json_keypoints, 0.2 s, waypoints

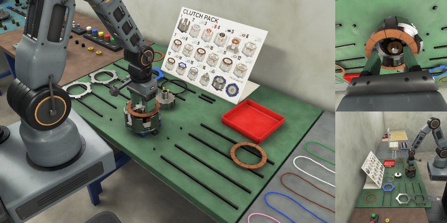R 382 34 108, 1 -1 -100, -13 99 -1, 56. Base. Camera -63 -631 703, 50 60 -62, 76 -64 -1
{"arm": {"points": [381.4, 34.8, 228.2, 387.2, -3.7, 108.4, 377.2, 72.0, 108.0]}, "base": [0.0, 0.0, 0.000]}

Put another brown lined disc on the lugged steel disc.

{"arm": {"points": [381.6, 44.2, 226.1, 387.7, 3.9, 106.1, 377.1, 84.8, 106.1]}}
